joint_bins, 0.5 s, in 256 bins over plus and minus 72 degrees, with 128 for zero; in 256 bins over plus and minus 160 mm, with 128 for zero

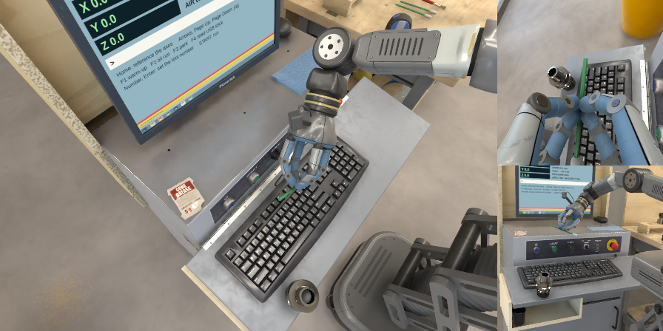R joints -11 70 41 49 83 42, 482 267 1036, -28 71 -65, 61 -39 -69, 6, tips 0 -9 121, 8 0 120, 0 10 121, -8 0 121. Torso joints 319. Camera 392 498 1498, 34 -37 -86, -75 -66 -1

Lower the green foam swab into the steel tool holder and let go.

124 135 137 149 142 85 4 128 128 128 128 128 128 128 128 128 128 128 128 128
